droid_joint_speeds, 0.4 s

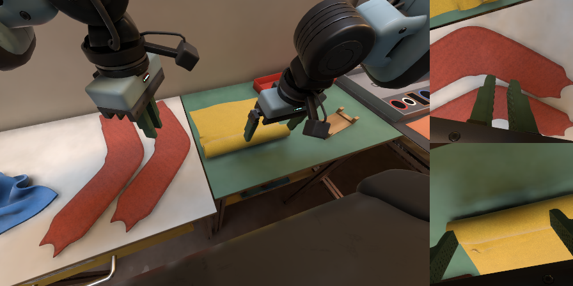R joints -23 124 67 133 99 -79 74, 418 -229 894, 15 0 -99, 1 100 0, 110. L joints 148 18 -94 101 -67 90 -36, 452 29 956, 0 1 -100, -89 46 1, 16. Torso joints 294. Base. Head -18 54. Camera 218 -22 1185, 57 -18 -80, -31 -95 0

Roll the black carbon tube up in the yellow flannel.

[0.00, -0.02, 0.00, 0.01, 0.00, 0.00, -0.01, 0.00, 0.00, -0.01, 0.00, -0.01, 0.00, 0.00, 0.01, 0.86, 0.000, 0.002, 0.100, 0.000, 0.00, 0.00]
